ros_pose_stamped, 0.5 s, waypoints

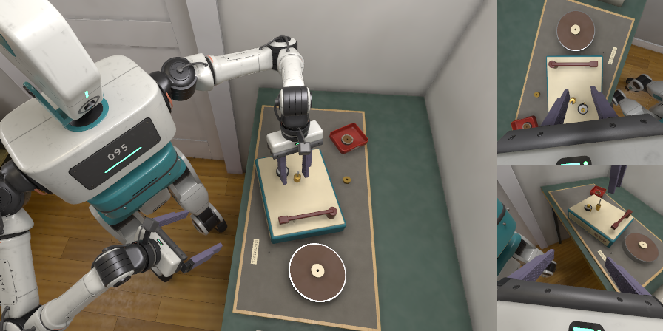R 328 35 167, -4 70 -71, 100 5 0, 128. L 407 324 212, 17 -8 -98, -43 -90 0, 53. Base. Camera 642 -14 963, -40 31 -86, 68 73 -6
right_pose: {position: {x: 0.3283, y: 0.0348, z: 0.1669}, orientation: {x: -0.636, y: -0.671, z: -0.261, w: 0.279}}
right_gripper: {position: 0.1278}
left_pose: {position: {x: 0.4067, y: 0.3240, z: 0.2121}, orientation: {x: 0.972, y: -0.218, z: 0.091, w: 0.021}}
left_gripper: {position: 0.0533}
base: {forward: 0.0000, left: 0.0000, turn_left: 0.000}

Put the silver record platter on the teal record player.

right_pose: {position: {x: 0.3282, y: 0.0348, z: 0.1670}, orientation: {x: -0.636, y: -0.671, z: -0.262, w: 0.279}}
left_pose: {position: {x: 0.5483, y: 0.2502, z: 0.1571}, orientation: {x: 0.977, y: 0.005, z: 0.212, w: -0.002}}
base: {forward: -0.0002, left: 0.0000, turn_left: 0.000}
